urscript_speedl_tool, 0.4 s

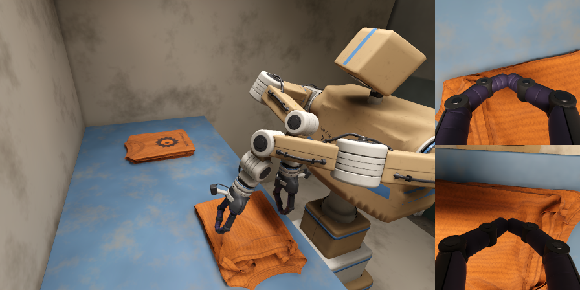R 236 562 601, 1 100 -4, 34 -4 -94, 0, tips 0 -7 144, 0 5 145. L 23 563 519, -40 91 -8, -18 0 98, 0, tips 0 6 143, 0 -5 144. Base. Camera 662, 2 47 88, 100 -4 0

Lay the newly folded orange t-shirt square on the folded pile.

speedl(in_tool([0.000, -0.003, 0.000, 0.00, 0.00, 0.00]), a=5) # right
rq_move(255) # right
set_thumb([0.000, 0.000, -0.002]) # right
set_index([0.000, -0.001, -0.002]) # right
speedl(in_tool([0.001, 0.003, 0.000, 0.00, 0.00, 0.00]), a=5) # left
rq_move(253) # left
set_thumb([0.000, 0.026, 0.013]) # left
set_index([0.000, -0.041, 0.021]) # left
set_base([0.000, -0.215, -0.006])
